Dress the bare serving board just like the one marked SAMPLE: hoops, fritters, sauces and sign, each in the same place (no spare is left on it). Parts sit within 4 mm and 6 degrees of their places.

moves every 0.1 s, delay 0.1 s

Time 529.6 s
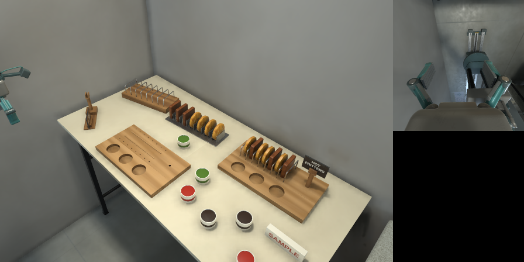C540 R353640437500600500571500429096e346593415

hold
B503500500
B513500500
B526500500
B539500500
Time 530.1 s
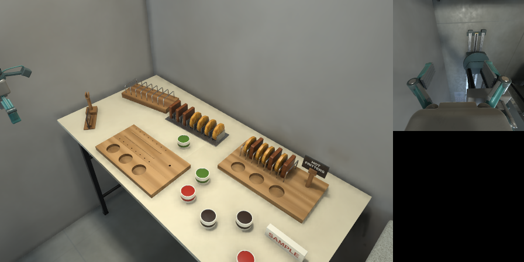C540 R355639438500600500571500429096e347593416

B550500500
B558500501
B564499501
B567499500
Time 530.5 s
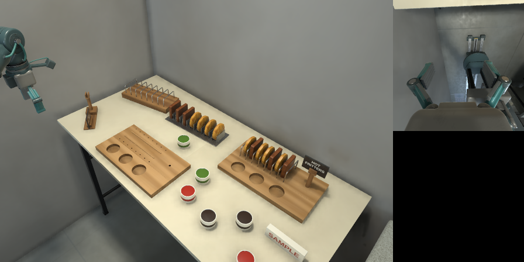C540 R370640454500600500571500429096e360593430

B568500500
B565500500
B560500501
B552500500
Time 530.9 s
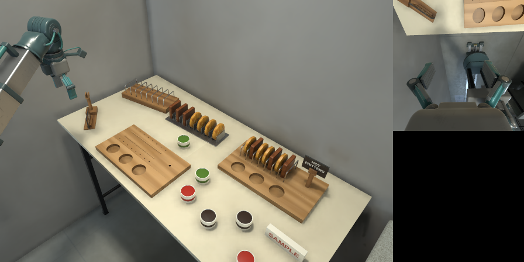C540 R389640473500600500571500429096e380593449

B542499500
B530499500
B517500500
hold
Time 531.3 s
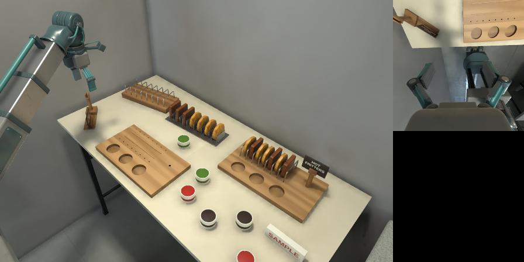C540 R401640484500600500571500429096e393593462

hold
hold
hold
hold
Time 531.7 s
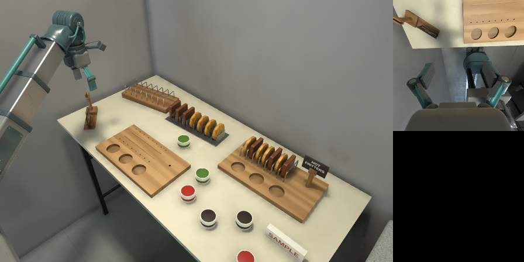C540 R401640484500600500571500429096e394593463

hold
hold
R503506513500499500460
R505513527500498500460
R508521545500497500460
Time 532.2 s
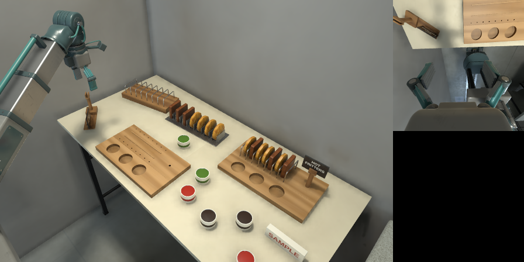C540 R401640485500600500571500429096e394593463

R510527557500496500500
R512529564500495500460
R513531567500495500460
R513532568500495500460
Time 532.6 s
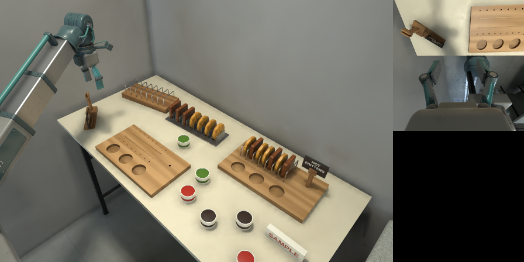C540 R404647500500600500573500432066e397599477

R513532567501495500468
R513532567501495500500
R513532567501495500500
R513531567500495500500
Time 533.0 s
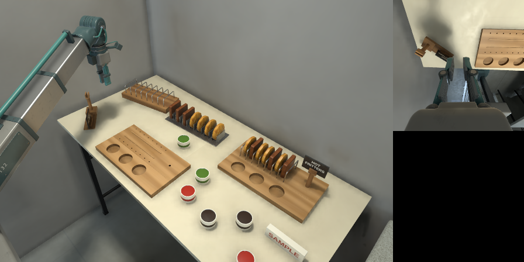C540 R408657520500600500577500436019e401606497

R512532568500495500500
R512531568501495500500
R512532568501495500500
R512531567501495500500
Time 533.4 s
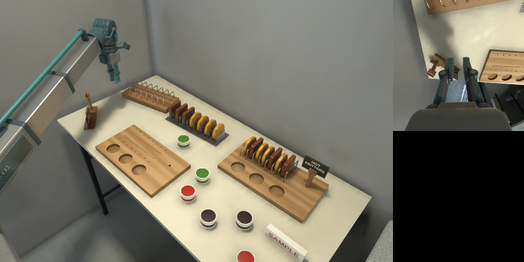C540 R412666541500600499580500440019e405614518

R513532567500495500500
R513531567500495500500
R513531566500495500500
R511527558
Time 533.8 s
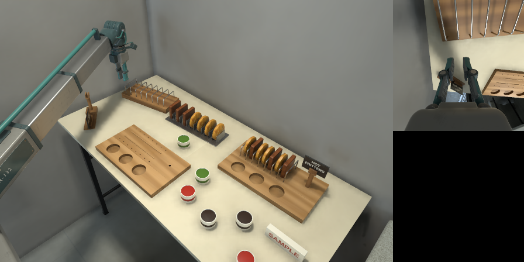C540 R416676561500600499583500445019e409623538

R509522546501497500500
R506514530
hold
R501503506
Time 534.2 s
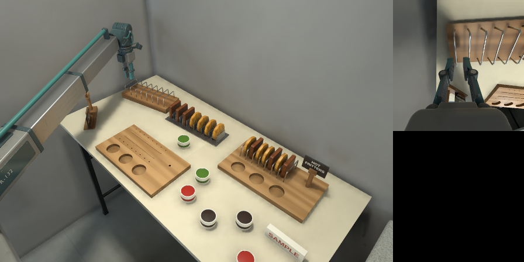C540 R419683577500600499585500448019e413629553

hold
hold
hold
R498509500
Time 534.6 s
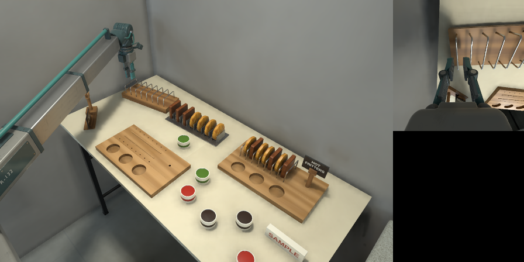C540 R419684578500600500585500448019e413630555

R496519499
R496525499
R497526499
R499518500
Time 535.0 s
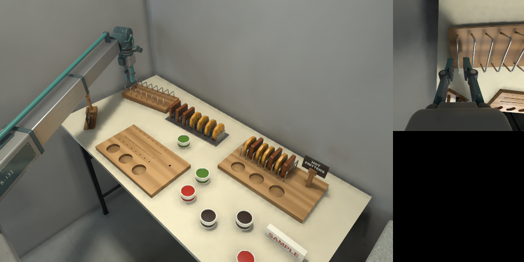C540 R418689578500600500585500448019e412633554

R499512500
hold
hold
R500501500
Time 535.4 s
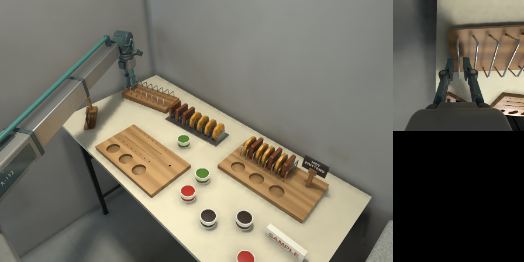C540 R418693578500600500585500448019e412638554

R500500500500500500481
hold
hold
hold
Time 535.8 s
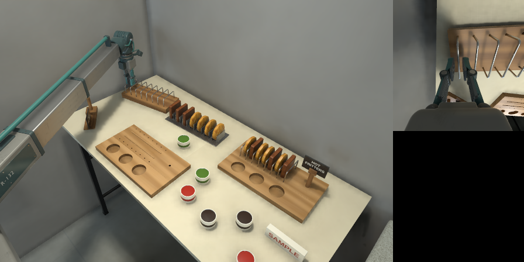C540 R418693578500600500585500448012e412638554

hold
hold
R500494500
R500482500
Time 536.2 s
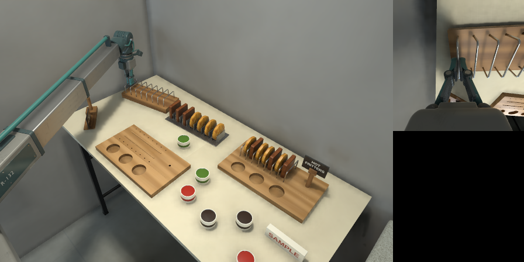C540 R418693578500600500585500448003e412638554

R500467499
R501454497
R502449486500501500500
R504453470500502500500
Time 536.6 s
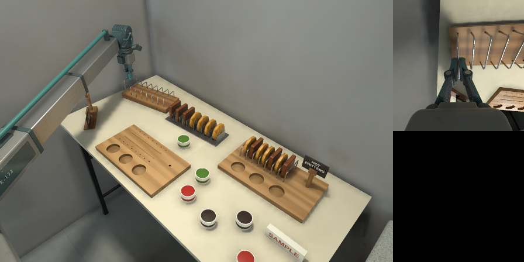C540 R418684578500600500585500448003e412631554

R506465452500503500500
R508479439500504500500
R509491431500505500500
R509497428499505500500
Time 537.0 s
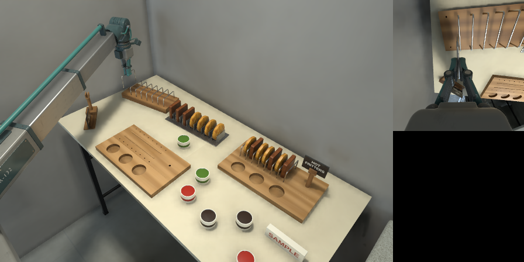C540 R420673564500600501584501445003e413620543

R509500427499505500500
R509501426499505500500
R509501427500506500500
R509501426500506500500
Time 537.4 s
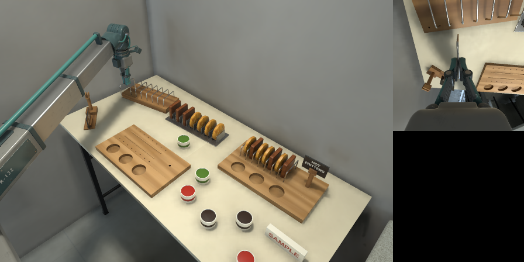C540 R423673542500600500581500441003e415620521

R510500426500506500500
R509500426499505500500
R509502427499505500500
R509504427499505500500
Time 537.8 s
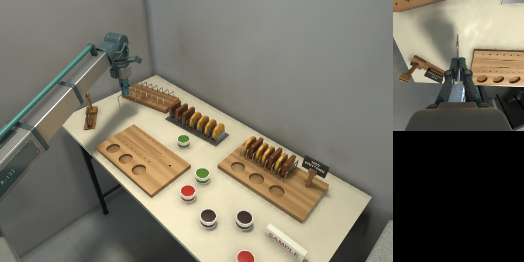C540 R425673519500600500577501436003e416620499

R509512429500505500500
R509522433500505499500
R507531445500504499500
R505535462
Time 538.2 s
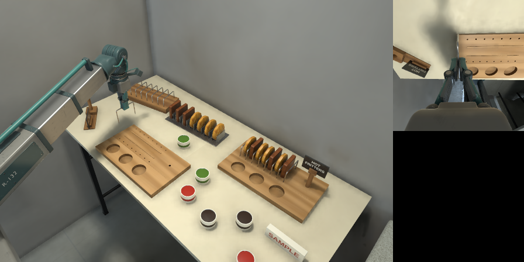C540 R428677498500600500573500432003e418623478

R502530479
R501520490
hold
hold
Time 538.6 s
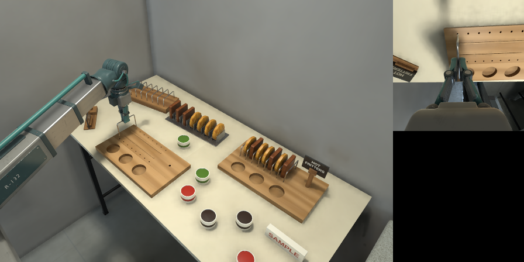C540 R429686491500600500572500431003e417632469

hold
hold
R499506500
R498511501
R498514501
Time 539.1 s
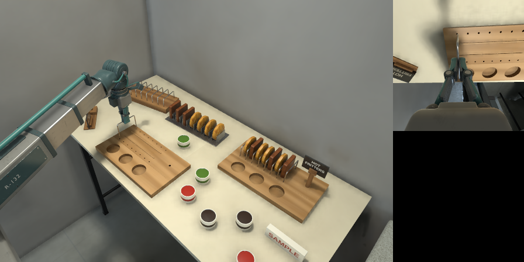C540 R429686490500600500572500431003e417632468

R499514501
R499514500
R500514500
R500511500
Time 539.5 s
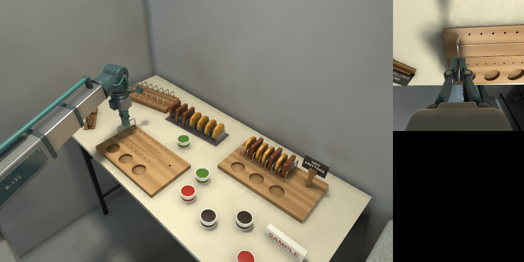C540 R428690491500600500572500431003e417636468

hold
hold
hold
R500501500500500500513
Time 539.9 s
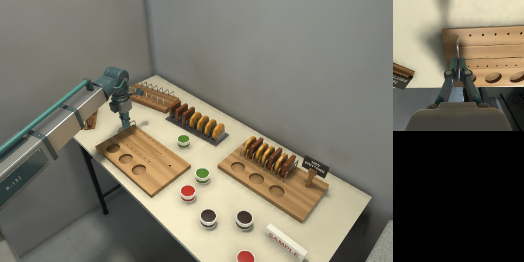C540 R428693491500600500572500431003e417638468

hold
hold
hold
R500498500
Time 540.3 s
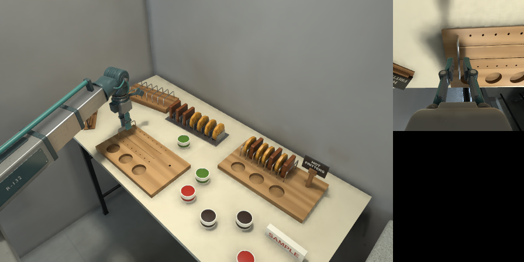C540 R428693491500600500572500431019e417639468

R500487500
R500474501
R500460507
R499454516500499500500
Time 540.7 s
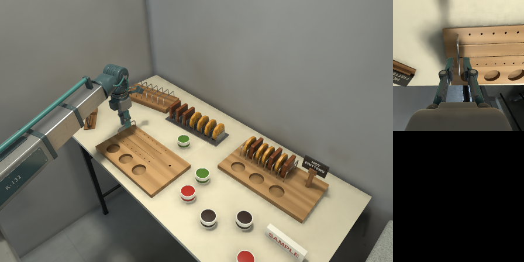C540 R428689491500600500572500431019e417636468

R499462534500497500500
R498476551500496500500
R498491564500495500500
R497498570500495500500
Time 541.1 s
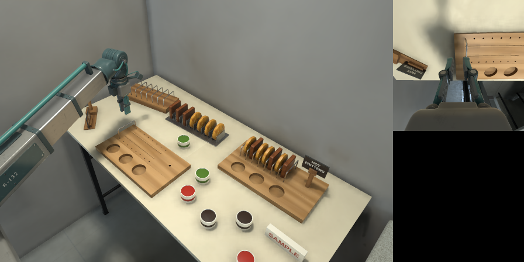C540 R428678501500600500574500433019e417626476

R497502572500495500500
R497503572500494500500
R497503573500494500500
R497503572500494500500
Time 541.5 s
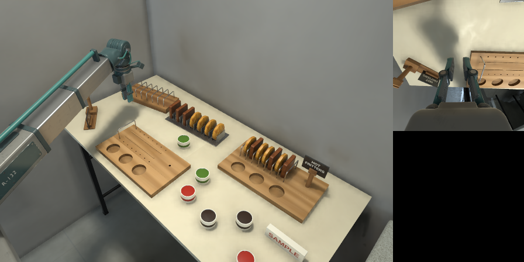C540 R427678523500600500578500437019e418625497

R496503572500495501500
R497503572500495500500
R497503573501495500500
R497504573501494500500
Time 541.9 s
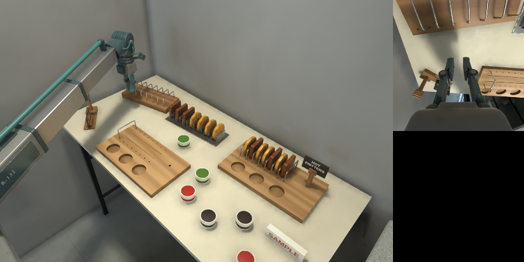C540 R427679544500600499581500442019e418626519

R497508572501494500500
R497512568500495500500
R497518556500496500500
R498520540500497500500
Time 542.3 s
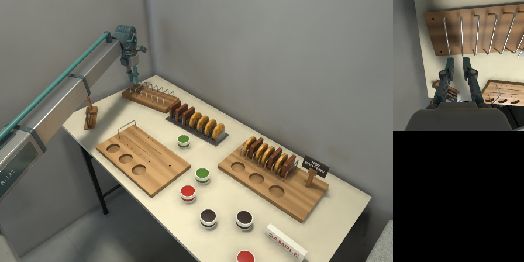C540 R426682566500600500584500446019e418627540

R499517523
hold
hold
hold
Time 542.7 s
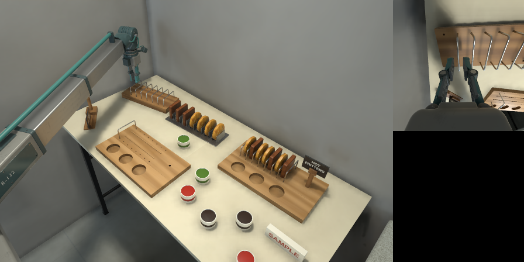C540 R426687574500600500586500448019e418632550

hold
R500507500
R500513500
R501517499
R501517500
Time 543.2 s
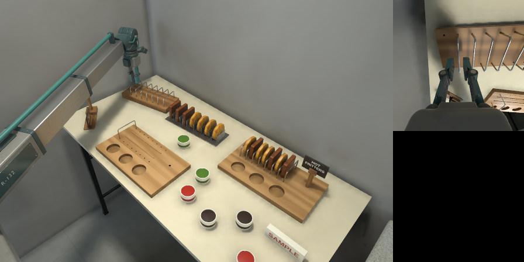C540 R425688574500600500586500448019e418633550

R500513500
R500509500
hold
hold
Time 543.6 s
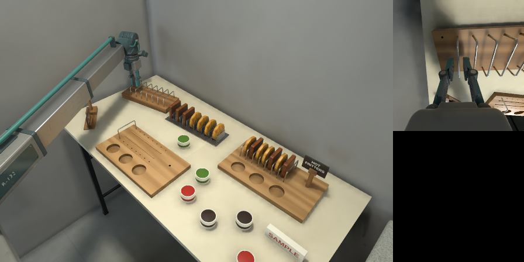C540 R426693574500600500586500448019e418637550

R500501500500500500481
hold
hold
hold
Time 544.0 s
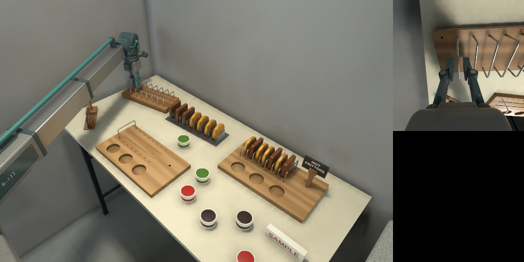C540 R426693574500600500586500448019e418638550

hold
hold
R500498500
R500487500
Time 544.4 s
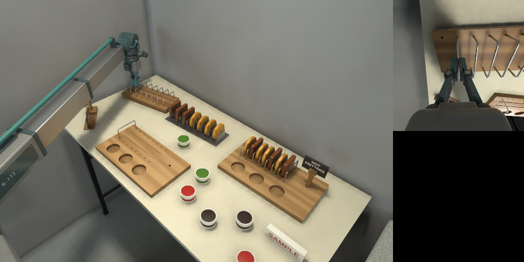C540 R426693574500600500586500448003e418638550

R500473499
R500456497
R501446492
R502446477500502500500
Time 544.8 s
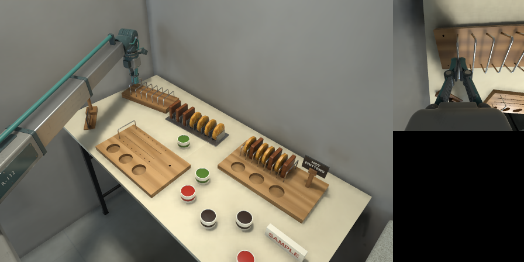C540 R426687574500600500586500448003e418632550

R504454460500503500500
R506469442500504500500
R507483431500505500500
R507493425500505500500
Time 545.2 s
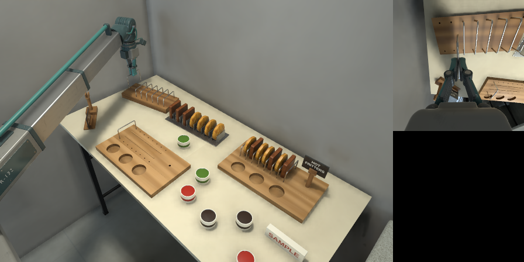C540 R427672564500600500584500446003e419619541

R507499423500506500500
R507500422500506500500
R507500422500506500500
R507500422499505500500
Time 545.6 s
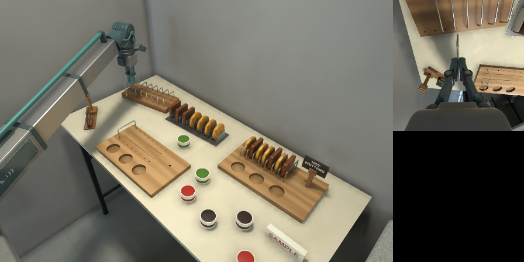C540 R429671541500600501581500441003e420618518

R508500422499505500500
R507500422499505500500
R507500422499506500500
R507501422500506500500
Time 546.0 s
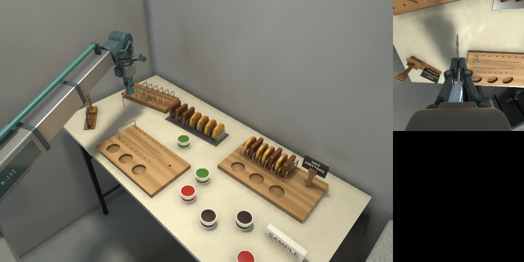C540 R431671518500600500578500437003e421618495

R507505424500506500500
R506521434500505500500
R505538448
R503548467499502500500
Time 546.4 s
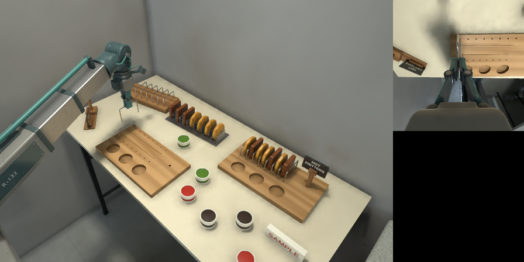C540 R433672494500600501574500432003e421620472

R502546482
R501532492
hold
hold
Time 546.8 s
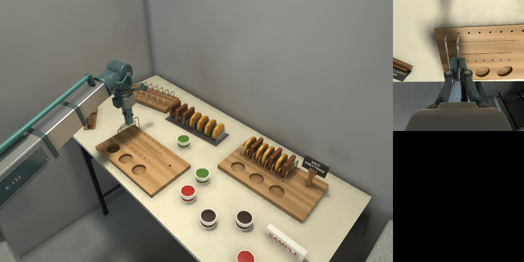C540 R433686486500600500572500431003e421632465

hold
hold
hold
R500504500
R500508499
